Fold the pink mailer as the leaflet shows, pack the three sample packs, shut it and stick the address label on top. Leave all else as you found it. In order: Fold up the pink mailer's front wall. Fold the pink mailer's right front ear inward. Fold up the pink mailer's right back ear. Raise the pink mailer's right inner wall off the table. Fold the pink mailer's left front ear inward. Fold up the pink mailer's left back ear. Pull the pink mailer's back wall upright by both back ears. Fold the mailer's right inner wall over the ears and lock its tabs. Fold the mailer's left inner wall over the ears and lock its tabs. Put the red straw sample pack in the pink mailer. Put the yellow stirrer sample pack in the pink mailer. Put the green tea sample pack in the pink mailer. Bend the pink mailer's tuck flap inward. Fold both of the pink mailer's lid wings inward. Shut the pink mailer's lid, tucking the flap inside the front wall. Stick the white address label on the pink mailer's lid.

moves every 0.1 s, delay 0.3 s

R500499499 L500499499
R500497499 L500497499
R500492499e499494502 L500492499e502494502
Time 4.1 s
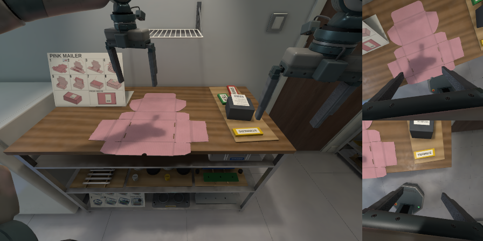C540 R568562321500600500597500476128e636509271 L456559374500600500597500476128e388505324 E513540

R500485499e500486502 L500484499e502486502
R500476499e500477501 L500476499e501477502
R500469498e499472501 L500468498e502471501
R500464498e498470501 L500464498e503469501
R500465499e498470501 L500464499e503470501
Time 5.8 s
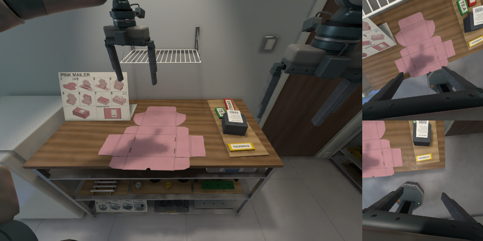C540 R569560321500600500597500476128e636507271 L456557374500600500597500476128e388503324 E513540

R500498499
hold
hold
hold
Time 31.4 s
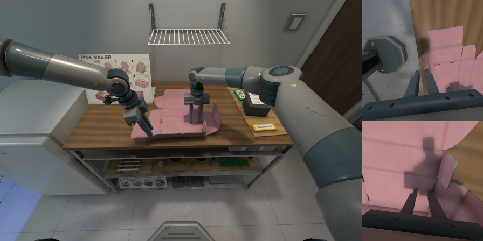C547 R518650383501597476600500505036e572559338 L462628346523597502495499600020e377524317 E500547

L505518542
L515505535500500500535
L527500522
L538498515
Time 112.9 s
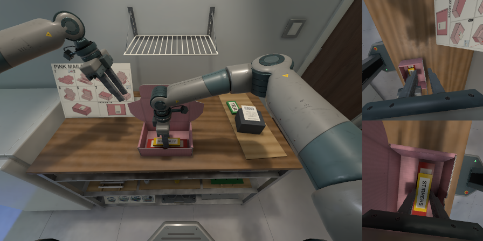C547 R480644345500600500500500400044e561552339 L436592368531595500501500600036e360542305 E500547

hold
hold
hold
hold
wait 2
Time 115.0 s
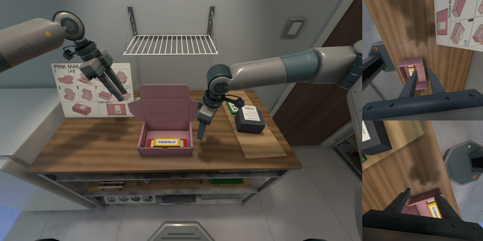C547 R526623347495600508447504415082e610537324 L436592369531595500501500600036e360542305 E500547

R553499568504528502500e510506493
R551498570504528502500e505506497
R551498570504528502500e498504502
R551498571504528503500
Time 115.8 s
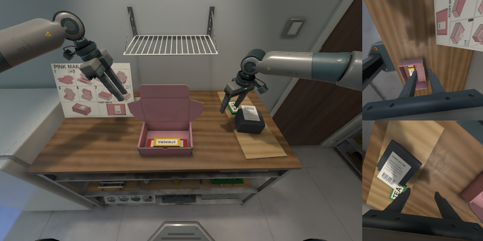C547 R562622385496599516408502461082e624541315 L436592369531595500501500600036e360542305 E500547

R529540542
R517538524
R508525512
hold
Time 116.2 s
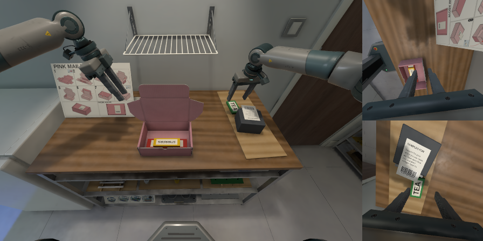C547 R577625406497598519401500487082e620545318 L436592369531595500501500600036e360541305 E500547

hold
hold
R500499499501500500500
R500499499
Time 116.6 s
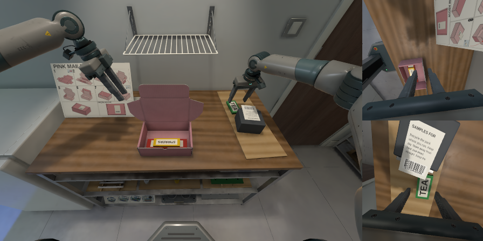C547 R581634412498598520401500490082e616551321 L436592368531595500501500600036e359541305 E500547

hold
R500501499
R498514499
R497529499500499500500
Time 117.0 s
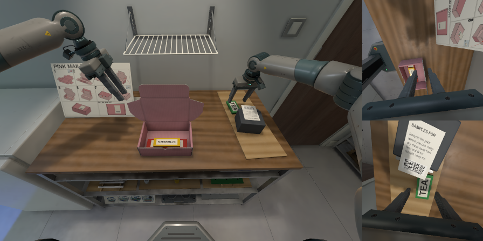C547 R581635412498598521401500490082e617551321 L436592368531595500501500600036e360541305 E500547

R497534500
R498530501
R499520501
R499512500500500500468
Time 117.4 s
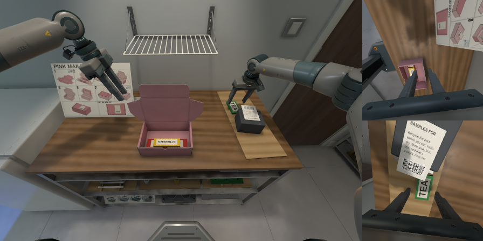C547 R581638412498598521401500490082e616553321 L436592368531595500501500600036e360541305 E500547

R500506499
hold
hold
R500497499
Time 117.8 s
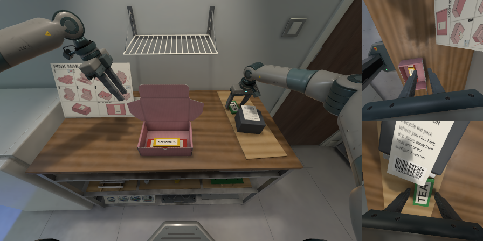C547 R580646412498598521401500489071e614557322 L436592368531595500501500600036e360541305 E500547

R500475499e500486500
R500449499500499500500e503472499
R499425498501492500500e506461497
R496416493500484500500
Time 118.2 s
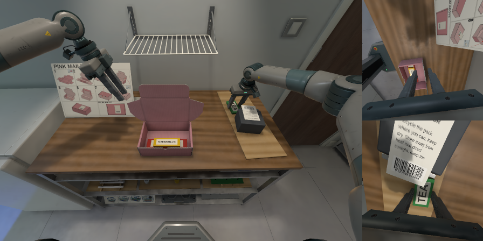C547 R580646413498598520401500489056e614558322 L436592369531595500501500600036e360541305 E500547

R488420481500478500500
R478429468499475500500
R467448452499474500500
R459467439499473500500
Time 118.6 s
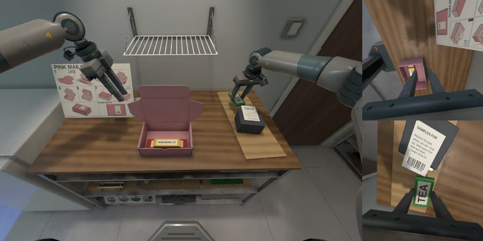C547 R580630412497598521401500483056e617549321 L436593368531595500501500600036e359542305 E500547

R454484430499473500500
R451493426499472500500e518495484
R450498425499472501500e513496488
R450500424499472501500e509496491
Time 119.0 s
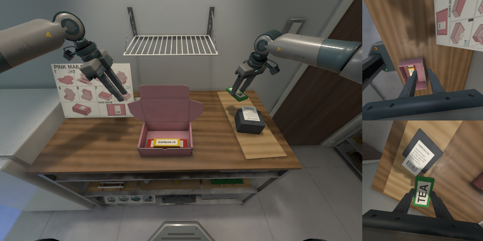C547 R570611398491598519411501454056e623539315 L436593368531595500501500600036e359542305 E500547

R449500423499473501500
R449500424499473500500
R447500426499473500500
R443500430498473500500
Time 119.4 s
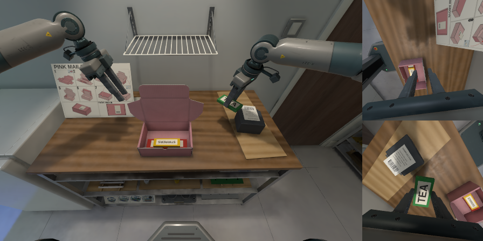C547 R555609376486598516428501430056e629537310 L436592369531595500501500600036e360542305 E500547

R435501440498472500500e469496525
R427501452498472501500e457496533
R420500468499472501500e442495540
R416500482499473501500
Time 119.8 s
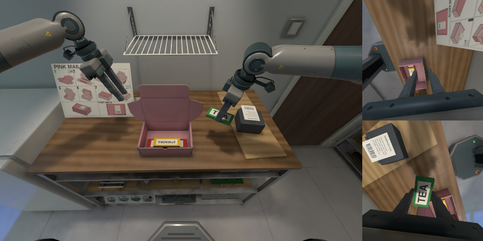C547 R540609357483598512448502415056e628536311 L436592369531595500501500600036e360542306 E500547

R414500492500473500500
R413501497500475501500
R414506500500481501500
R418515500500488501500e421513528
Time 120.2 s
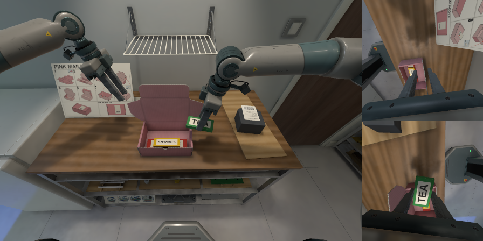C547 R514609345480598504479500402056e613534322 L436592369531595500501500600036e360542306 E500547

R437536500e437522521
R459552500
R480547500
R493530500
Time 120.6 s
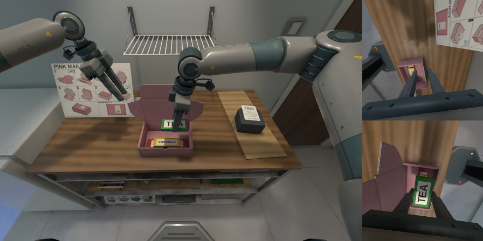C547 R488612345480598499499499400056e588536333 L436592369531595500501500600036e360542305 E500547

hold
hold
hold
hold
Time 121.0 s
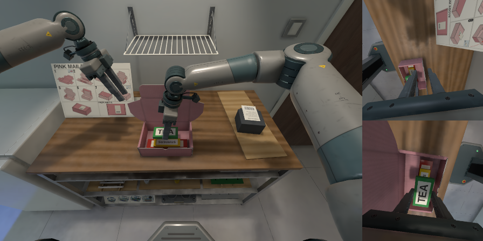C547 R480625345480598500500500400056e577544337 L436592368531595500501500600036e360542305 E500547

R501511499
R501523499
R501533499
R501536499
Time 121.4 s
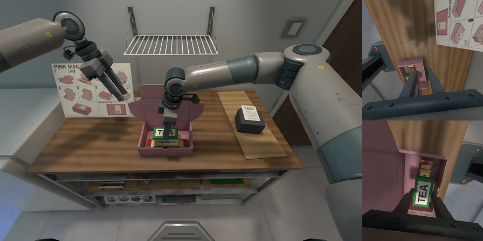C547 R480626345480598500500500400056e577544337 L436592369531595500501500600036e360542305 E500547

R501533499
R501527499
R501519499
R501512499501500500514
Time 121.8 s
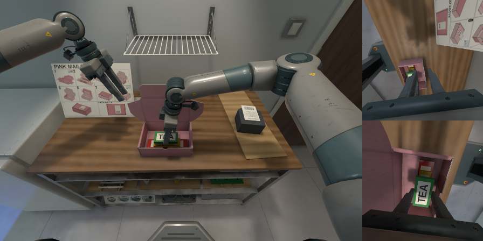C547 R480634345480598500500499400056e577550337 L436592369531595500501500600036e360542305 E500547

hold
hold
hold
hold
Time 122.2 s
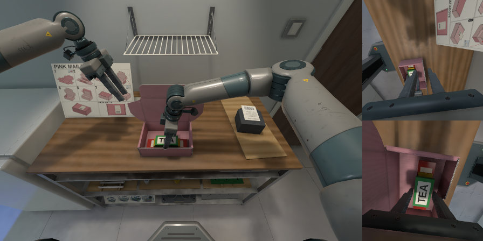C547 R480642345480598500500500400070e576555337 L436592368531595500501500600036e360542305 E500547

hold
R501474499 L501497481
R501449498e503467499 L501495462
R505429492500500499500e506452497 L501493446
R510426482500500496460 L501492439
R521436466500500492460 L501492438
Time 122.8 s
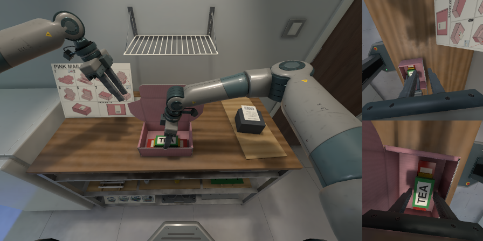C547 R480642345480598500500500400070e576555337 L436592368531595500501500600036e360542305 E500547

R531449453500500488460 L501493439e479498471
R538461443499500485462 L501494439e480498471
R540469440499500484500 L501494441e482497472
R531479454499500488500 L501495456
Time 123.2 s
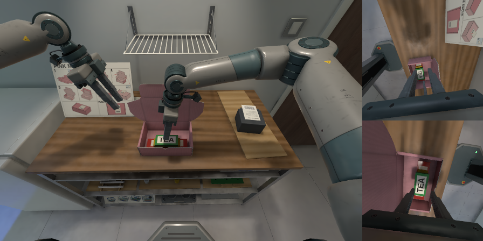C547 R482622343481598501500501400053e578538336 L436590353531595501500499600036e352541296 E500547

R520488472 L501496473
hold
L502499497499500500500
hold
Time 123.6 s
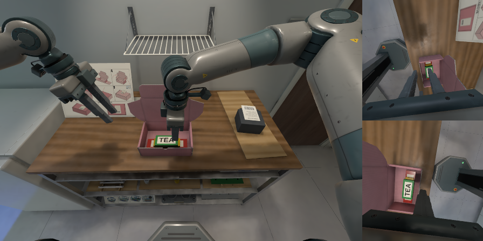C547 R493609325497600501500501400000e578525334 L436589334531595501500499600036e346541287 E500547

hold
hold
hold
hold
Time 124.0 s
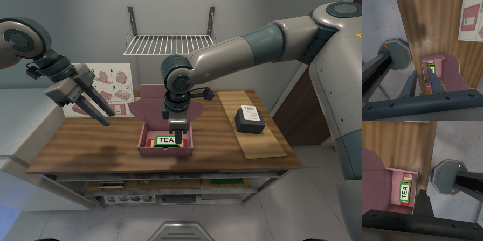C547 R495608322500600500500500400000e578524333 L436589331531595500500499600036e346541286 E500547

R500500498 L501499499
hold
L501498498
hold
hold
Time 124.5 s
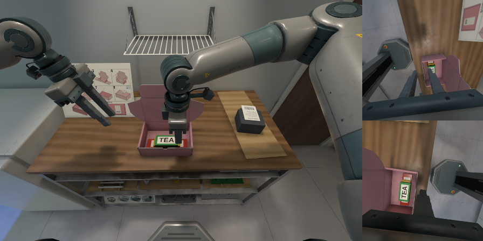C547 R495608322500600500500500400000e578524333 L436589331531595500500500600036e346541286 E500547

hold
hold
B497502500
B487508500
B473517499
